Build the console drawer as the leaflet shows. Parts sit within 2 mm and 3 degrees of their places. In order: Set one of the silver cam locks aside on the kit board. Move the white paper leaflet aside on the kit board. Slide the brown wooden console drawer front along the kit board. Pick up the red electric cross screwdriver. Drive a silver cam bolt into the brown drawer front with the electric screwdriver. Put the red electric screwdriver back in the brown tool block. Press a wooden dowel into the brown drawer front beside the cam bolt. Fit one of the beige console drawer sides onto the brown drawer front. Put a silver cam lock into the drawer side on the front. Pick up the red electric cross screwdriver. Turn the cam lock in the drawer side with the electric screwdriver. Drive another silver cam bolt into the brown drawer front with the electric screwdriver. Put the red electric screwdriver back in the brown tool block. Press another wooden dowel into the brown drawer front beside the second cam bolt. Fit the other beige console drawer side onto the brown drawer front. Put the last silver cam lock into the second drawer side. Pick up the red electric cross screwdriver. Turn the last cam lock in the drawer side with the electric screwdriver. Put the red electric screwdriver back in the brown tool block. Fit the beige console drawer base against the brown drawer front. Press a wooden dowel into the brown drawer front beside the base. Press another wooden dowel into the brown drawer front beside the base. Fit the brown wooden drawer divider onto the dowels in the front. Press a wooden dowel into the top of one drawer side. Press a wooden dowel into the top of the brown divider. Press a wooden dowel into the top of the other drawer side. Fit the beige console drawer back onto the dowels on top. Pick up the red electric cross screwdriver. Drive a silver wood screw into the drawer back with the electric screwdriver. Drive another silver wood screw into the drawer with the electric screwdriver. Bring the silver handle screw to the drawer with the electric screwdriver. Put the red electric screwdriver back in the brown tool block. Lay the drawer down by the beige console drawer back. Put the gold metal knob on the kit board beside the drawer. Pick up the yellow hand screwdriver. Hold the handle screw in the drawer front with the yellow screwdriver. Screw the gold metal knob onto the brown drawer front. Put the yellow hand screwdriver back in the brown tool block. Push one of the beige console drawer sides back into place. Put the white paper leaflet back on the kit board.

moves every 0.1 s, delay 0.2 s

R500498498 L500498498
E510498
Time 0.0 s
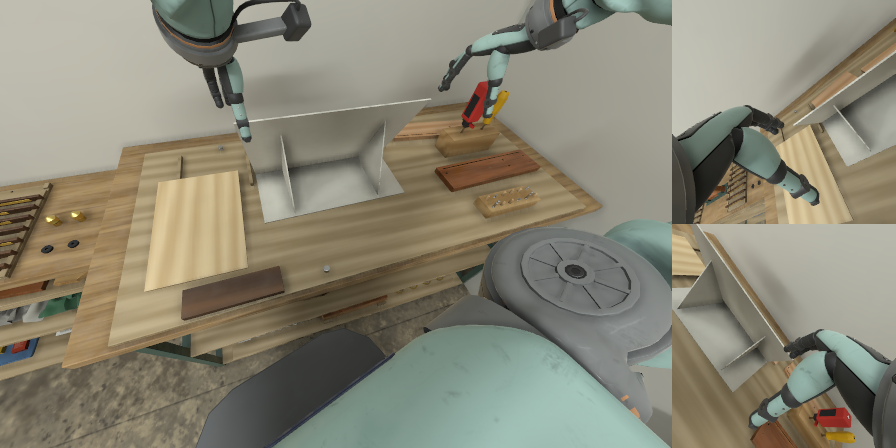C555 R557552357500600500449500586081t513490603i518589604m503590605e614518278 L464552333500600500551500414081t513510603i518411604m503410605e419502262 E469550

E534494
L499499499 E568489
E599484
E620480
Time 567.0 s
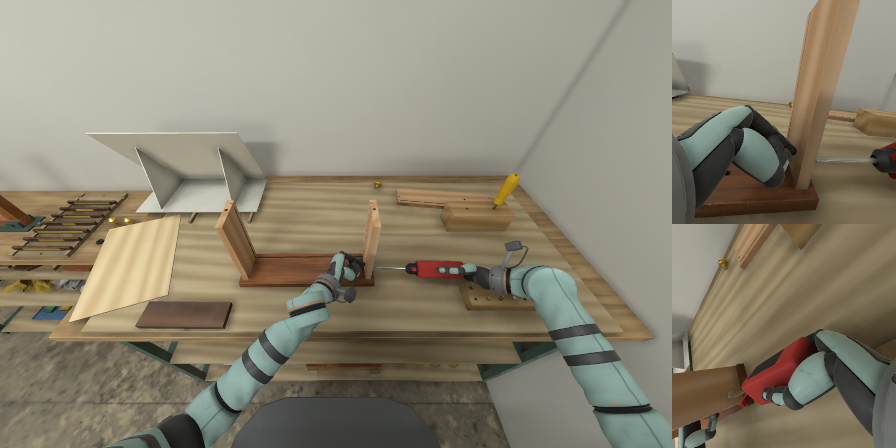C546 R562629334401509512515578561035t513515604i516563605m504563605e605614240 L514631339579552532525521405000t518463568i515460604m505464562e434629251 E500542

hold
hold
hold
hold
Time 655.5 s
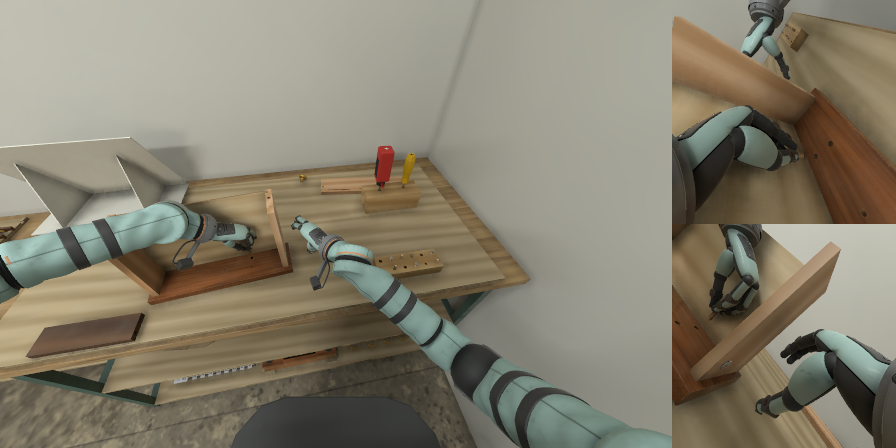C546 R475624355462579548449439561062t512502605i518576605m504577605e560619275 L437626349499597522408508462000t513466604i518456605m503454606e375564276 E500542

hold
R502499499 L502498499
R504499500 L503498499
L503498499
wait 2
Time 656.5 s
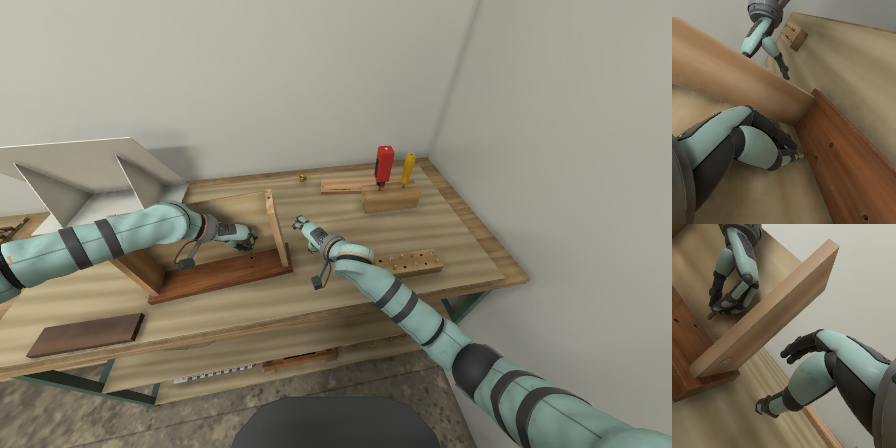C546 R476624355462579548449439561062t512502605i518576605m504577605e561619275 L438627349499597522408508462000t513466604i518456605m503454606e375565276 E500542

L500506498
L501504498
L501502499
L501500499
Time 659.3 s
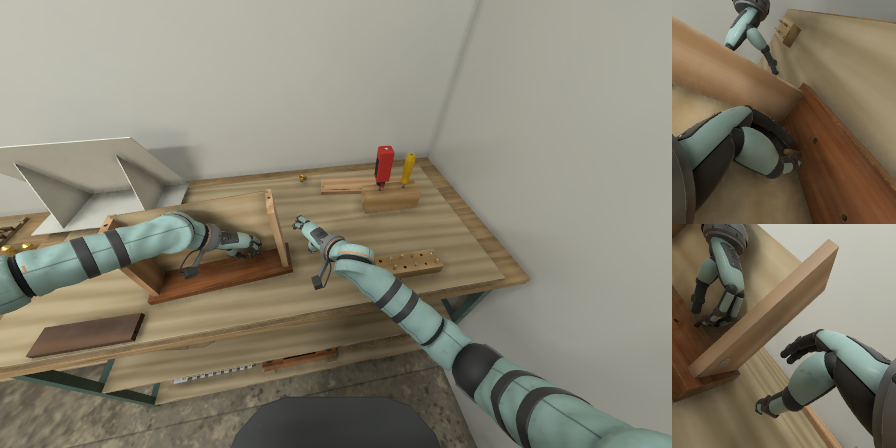C546 R476624355462579548449439561062t512502605i518576605m504577605e561619275 L438633349499597522408508462016t512475604i518446605m504445605e376568276 E500542

L507489502
L511494505
L509499505
L506502503
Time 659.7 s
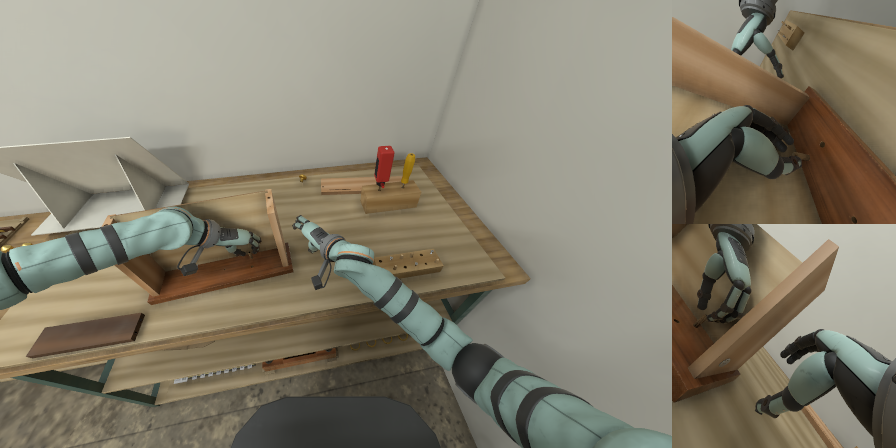C546 R476624355462579548449439561062t512502605i518576605m504577605e561619275 L439630349499597522408508462017t513475604i518446605m504446605e376566277 E500542

hold
L501501499
hold
L501500499
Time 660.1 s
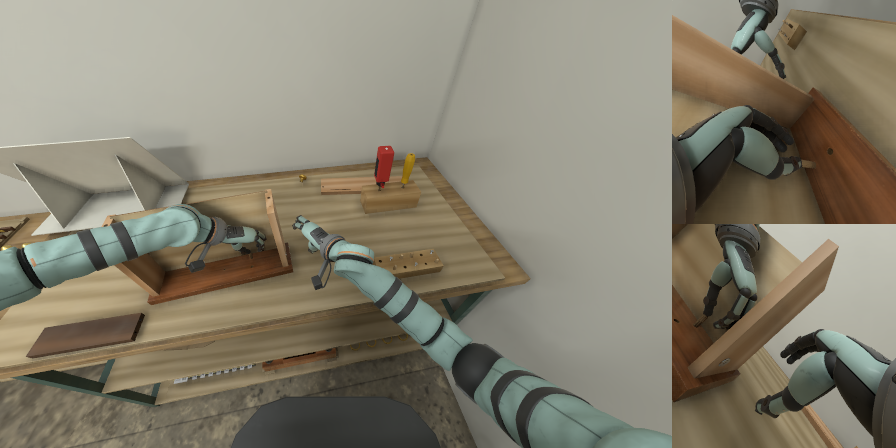C546 R476624355462579548449439561062t512502605i518576605m504577605e561619275 L441630351499597522408508462017t512476604i518446605m504446605e377567279 E500542

hold
L501503499
L501506499t501500501
L501507499
L501507499t501501501
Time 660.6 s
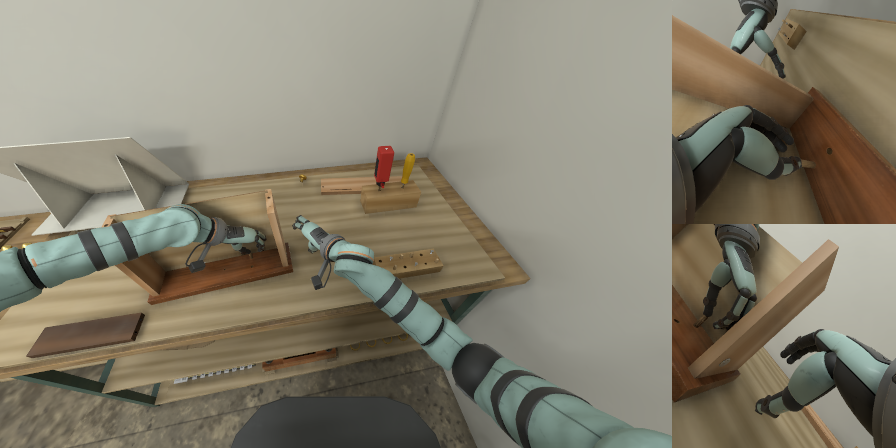C546 R476624356462579548449439561062t512502605i518576605m504577605e561619275 L441631351499597522408508462017t512475604i518446605m504446605e378568279 E500542

L501508499t502501500
L501509500
L501509500
L500509500t503501501
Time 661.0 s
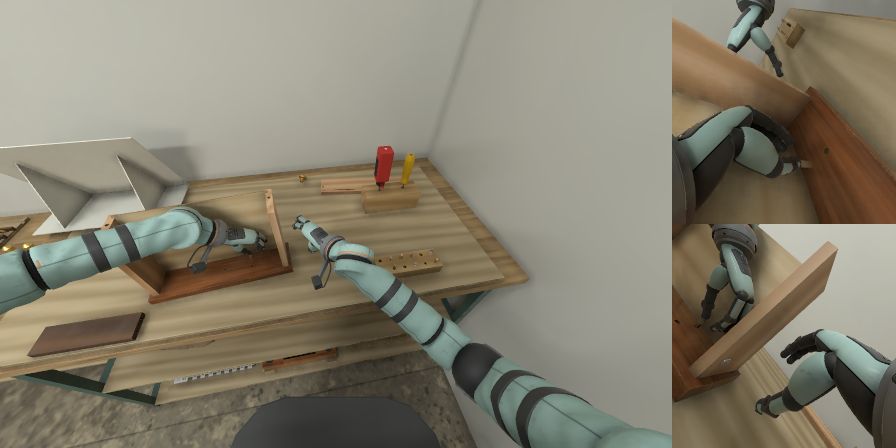C546 R476624356462579548449439561062t512502605i518576605m504577605e560619276 L441632351499597523408508462017t511475605i518446605m504446605e378569280 E500542

L500510500
hold
L501511500t504501501
hold
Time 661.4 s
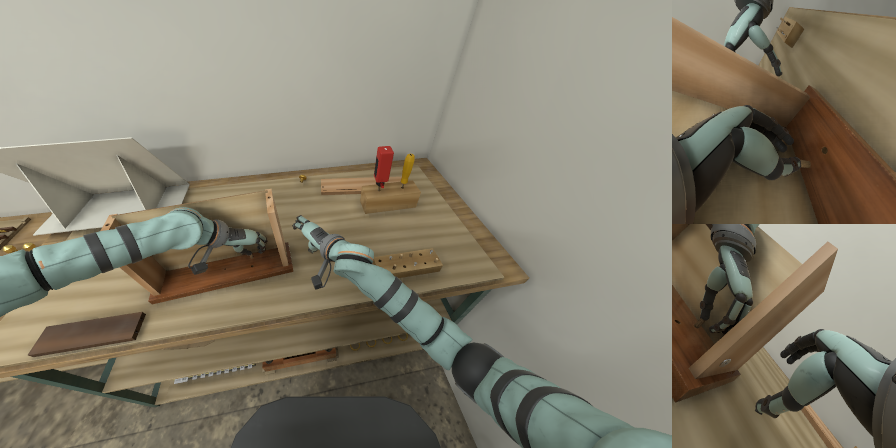C546 R476624356462579548449439561062t512502605i518576605m504577605e560619277 L441633352498597523408507462017t511475604i518446605m504446605e378569280 E500542

Lt505501501
L500511500
Lt506501501
hold
R502499500499500499500 L501509500t507502502
R511493495497498497500 L501498500
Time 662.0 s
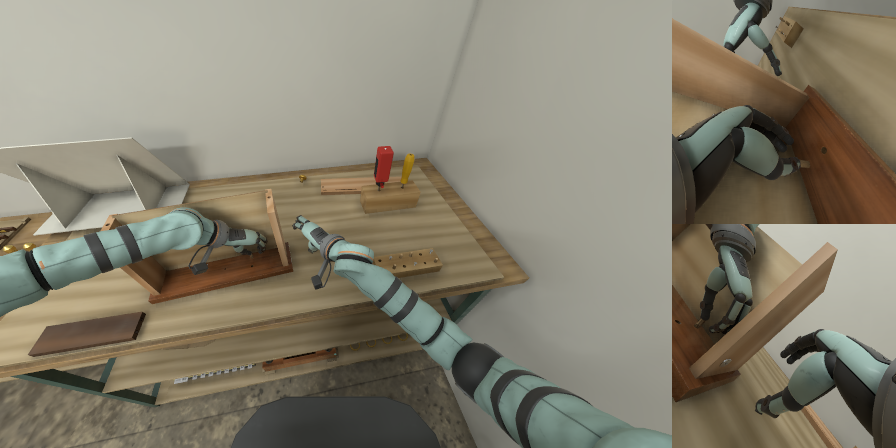C546 R476624356462579548449439561062t512502605i518576605m504577605e560619277 L441633352498597523408507462017t511475604i518446605m504446605e378569280 E500542

R522486489495495495500 L500485498t505502501i500501500
R532479482493493492500 L496469489499499499500t501500500
R539475476492491490500 L492459476499497499500t497499499
R543475478491490488500 L493460466498496499500
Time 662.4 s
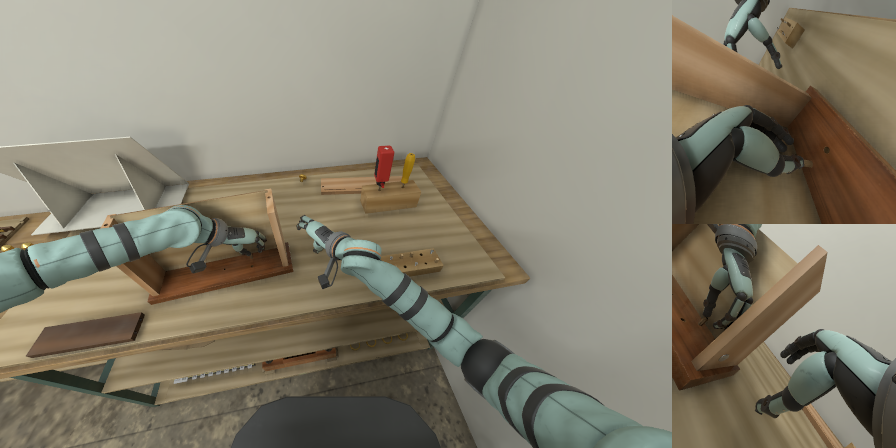C546 R481621353464583543445444562062t512502605i518576605m504577605e567617277 L441630350498598522408507462018t516476605i518446605m504446605e378567278 E500542

R545478487490489488500 L499465462496494499500
R546485500489489488500 L517474468495493498500
R546490512489490487500 L537483477495493498500
R545495524489490487500 L548491485495493499500
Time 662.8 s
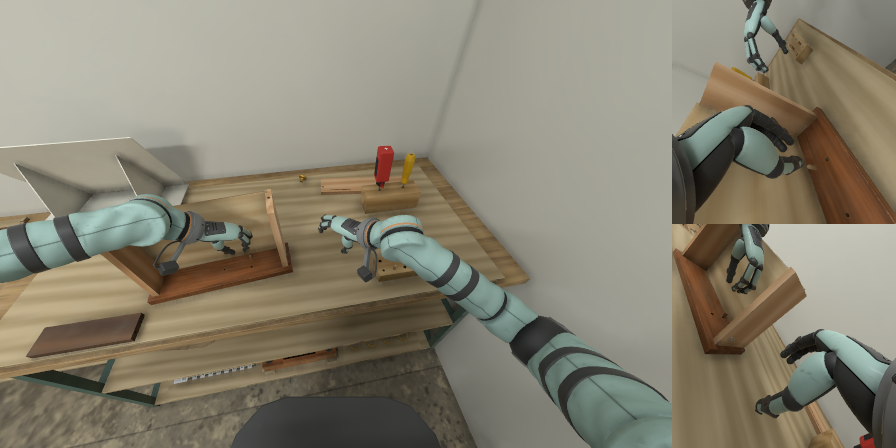C546 R499612345474592528428462558062t512502605i518576605m504577605e587605285 L438614338498598519411507456017t513475605i518447605m504446605e370554269 E500542

R543498531490490488500 L552496490496493499500
R539500533491492490500e498475517 L553498492496494499500
R534501531492493491500 L552498492496494498500
R525501524494494493500 L552499493497494498500
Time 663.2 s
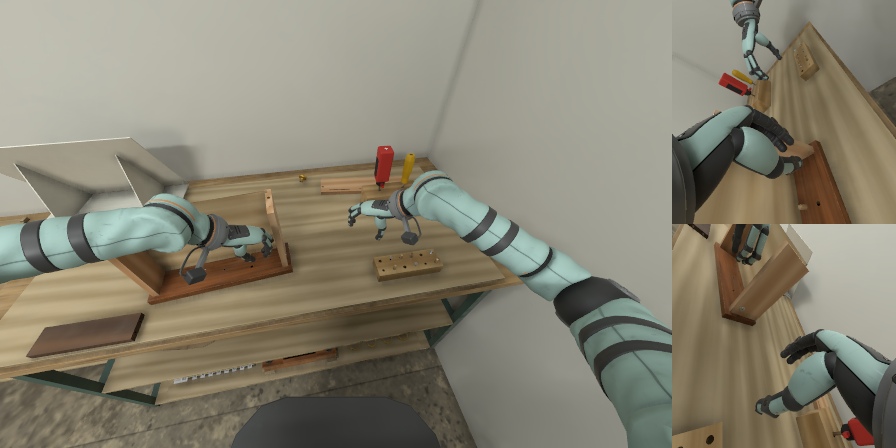C546 R518610353490599510415486550062t512502605i518576605m504577605e597587292 L457610331498599512416505446017t513475605i518447605m504446605e375556277 E500542

R517500516497496495500 L552500495497494499500
R509499508 L553501498497495499500
R503499501500500499500 L553503500498496499500
L552504503498496499500
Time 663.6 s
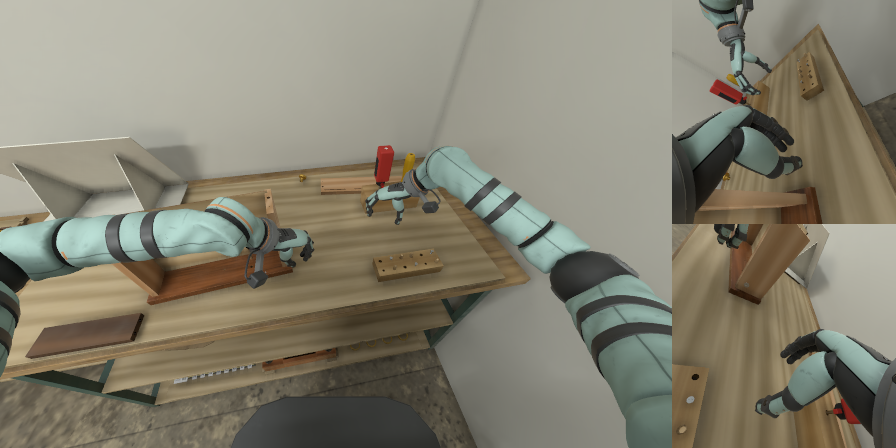C546 R530611364499600500410500543062t512502605i518576605m504577605e594580297 L480610328499600507421503438017t513475605i518447605m504446605e390563294 E500542

L551506506498496498500
R499498499 L550507509499497498500
L549508510499497499500
L549509511499497499500
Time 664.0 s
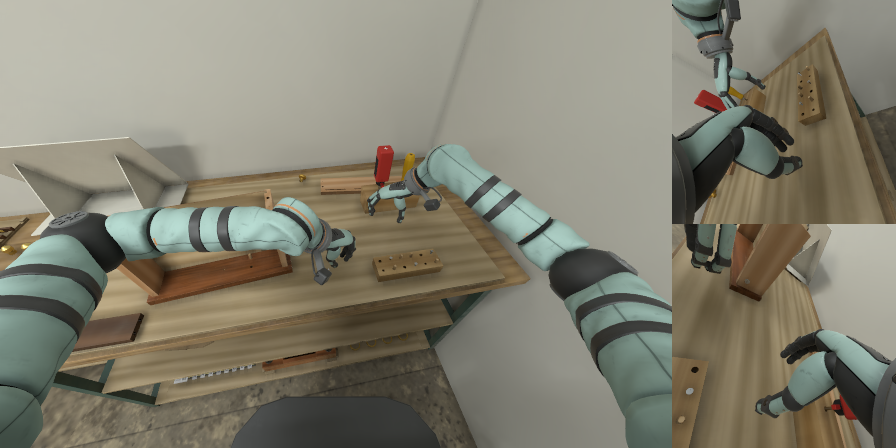C546 R531611365500600500410500543062t512502605i518576605m504577605e593580298 L503613330500600503425502433017t513475605i518447605m504446605e411568306 E500542

L548509513499498499500
L546511512499498499500
L540512511500498499500
L524516507
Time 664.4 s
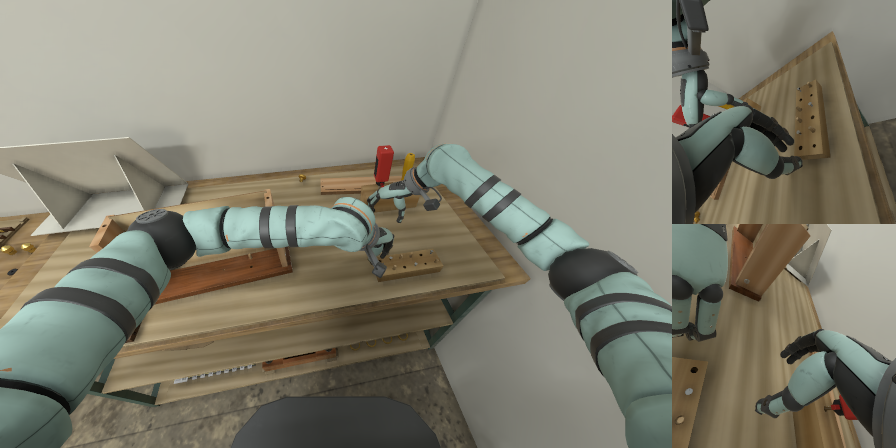C546 R531611365500600500410500543062t512502605i518576605m504577605e593580298 L525617335500600500428500431017t513475605i518447605m504446605e434572310 E500542

L509519503
L501512501
L498503500500499499500
L498499499
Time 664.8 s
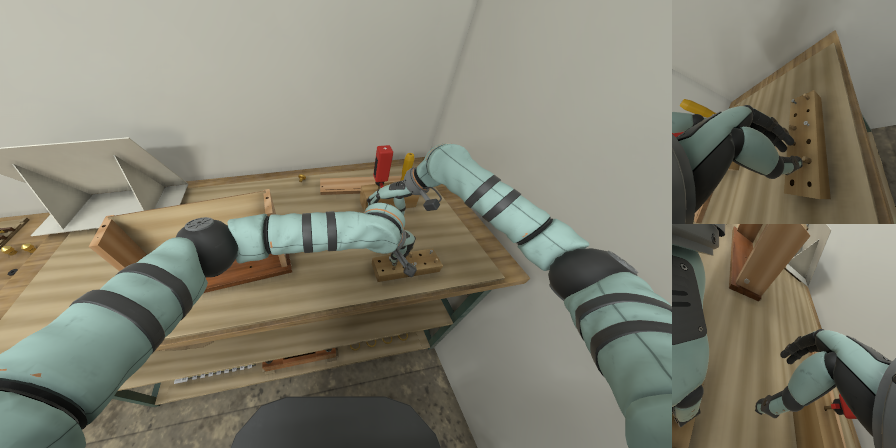C546 R530611365500600500410500543062t512502605i518576605m504577605e592580298 L537624338500600500429500429017t513475605i518447605m504446605e447576308 E500542

hold
hold
hold
R498499499 L497499499
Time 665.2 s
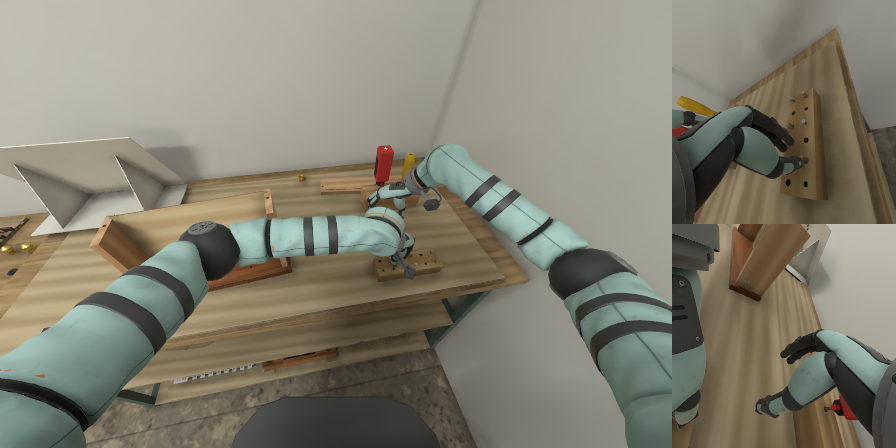C546 R531611365500600500410500543062t512502605i518576605m504577605e593580298 L537625338501600500430500429017t513475605i518447605m504446605e447576308 E500542

R497499498 L496499499
R497498498
hold
hold
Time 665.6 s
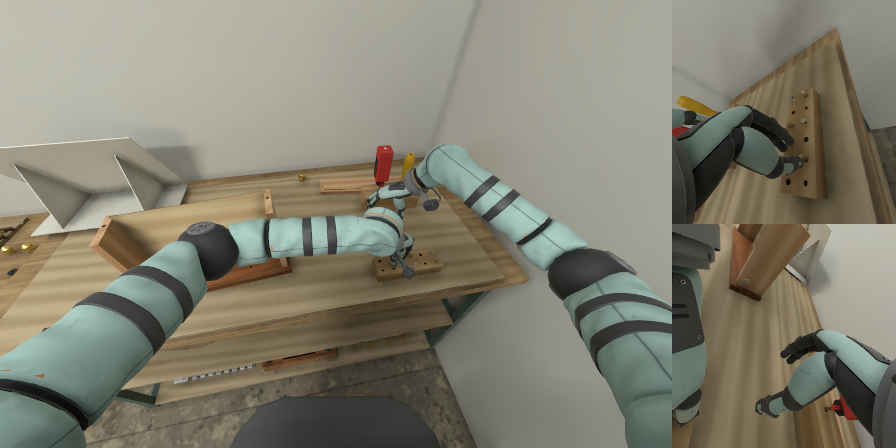C546 R530612365500600500410500543062t512502605i518576605m504577605e593580298 L537626338501600500430500429017t513475605i518447605m504446605e446577308 E500542

L499506498
L499514498
L499515499
L499512499
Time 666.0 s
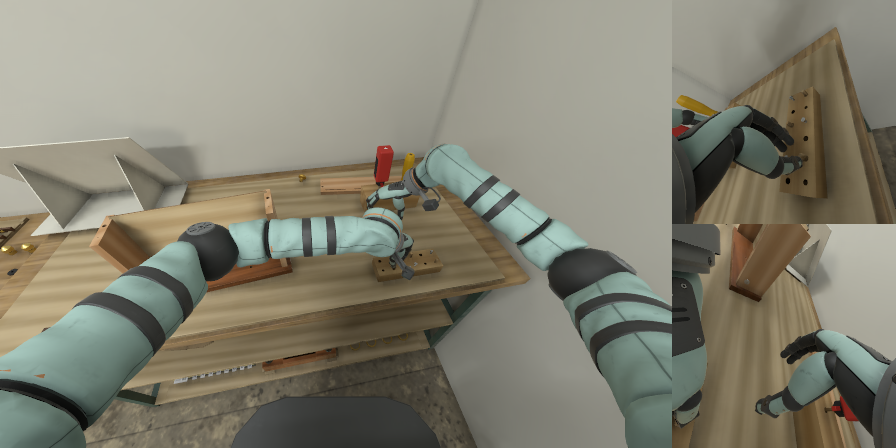C546 R530611365500600500410500543062t512502605i518576605m504577605e593580298 L536628338501600500430500429017t513475605i518447605m504446605e447578307 E500542

L499507498501501500500
hold
hold
hold
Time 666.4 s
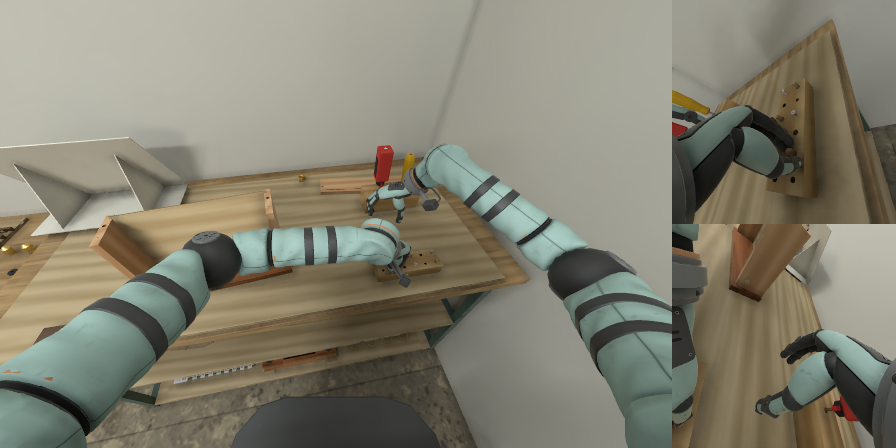C546 R530611365500600500410500543062t512502605i518576605m504577605e593580298 L537633338501600500430500429017t513475605i518447605m504446605e447581306 E500542

Lt500495500i500504500m500505500
hold
Lt500495500i500504500m500505500
Lt500495500i500504500m500505500
Lt499495500i500504500m500505500
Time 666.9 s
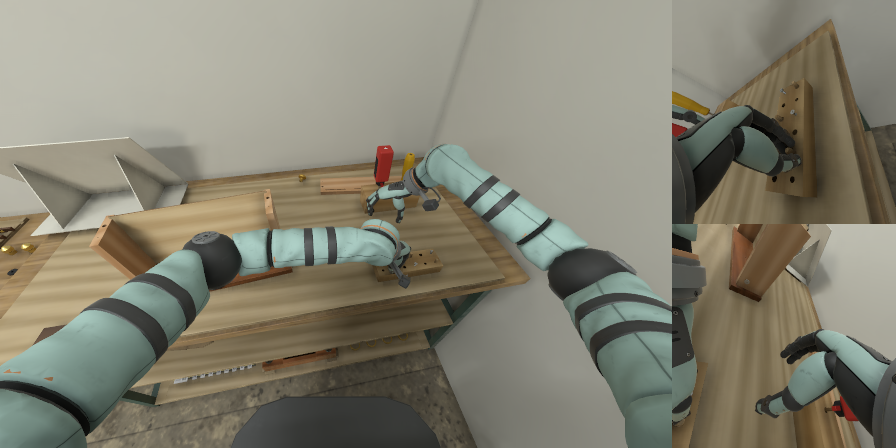C546 R530611365500600500410500543062t512502605i518576605m504577605e593580298 L536633338501600500429501429008t513471605i518450605m504450605e447581306 E500542

Lt499495500i500504500m500505500
Li500505500m500505500
Lt500498499i499502500m500502499
Lt501494498i499502499m500502498
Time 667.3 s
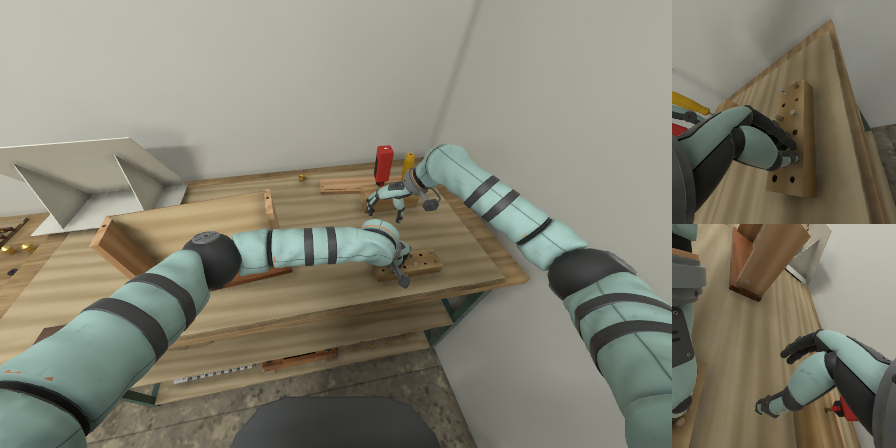C546 R530611365500600500410500543062t512502605i518576605m504577605e593580298 L537633338501600500429501429001t513468605i518453605m504454606e447581306 E500542

hold
Lt500493498i500503499m500503499
hold
hold
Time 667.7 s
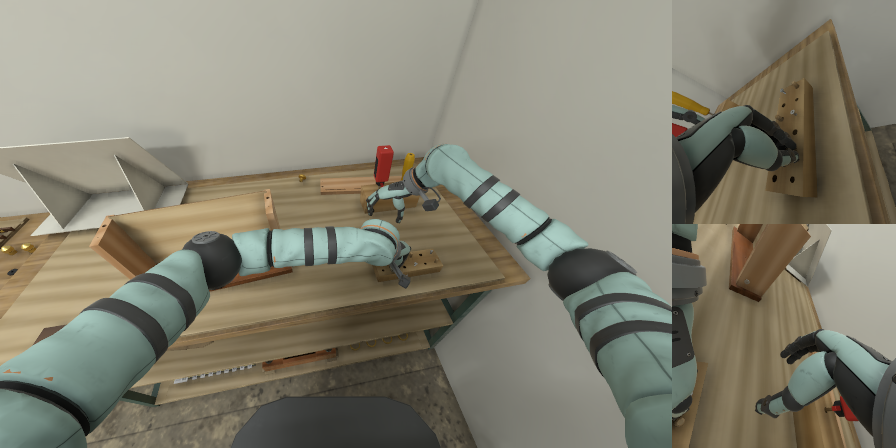C546 R530611365500600500410500543062t512502605i518576605m504577605e593580298 L536633338501600500429501429000t513467605i518454605m503455605e447581306 E500542

L499488499
L499476499
L495468497e496480508
R497497499 L488465496
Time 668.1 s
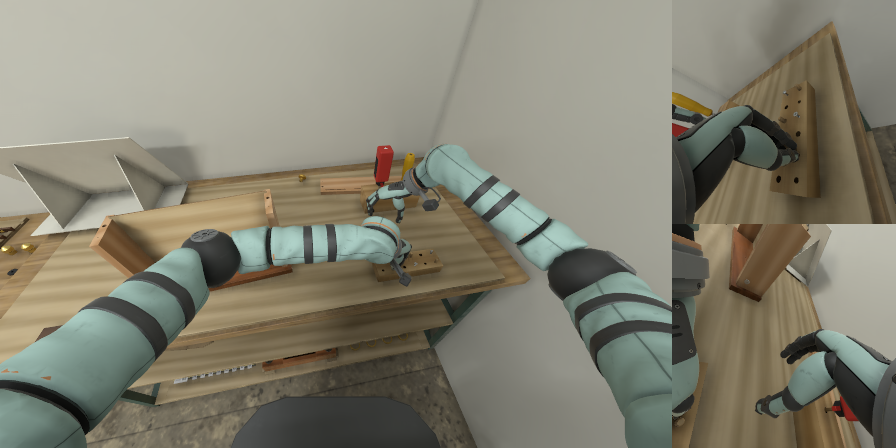C546 R530611365500600500410500543062t512502605i518576605m504577605e593580298 L537630338501600500429501429000t513466605i518454606m503455606e447580307 E500542

R488490496499500500500 L472472491
R477483493497500499500 L456481486
R465478491496501499500 L448486484
R457476489496501499500 L447488484
